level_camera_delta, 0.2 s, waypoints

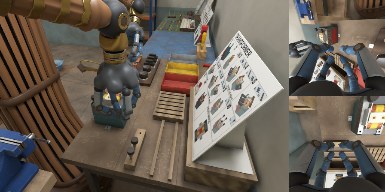R -80 364 429, -2 100 1, 86 1 51, 29, tips 0 -24 179, 25 0 179, 0 24 179, -25 -1 179. L -86 337 818, -17 71 -68, -56 50 66, 35, tips 0 28 179, 27 0 179, 0 -28 179, -28 0 178. Base. Camera 542, 0 58 82, 100 0 0

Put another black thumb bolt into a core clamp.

R525523473499500499499t500500500i500500500m500500500r500500500 L500500500500500500501t500500500i501500500m500500500r500500500 B500500500
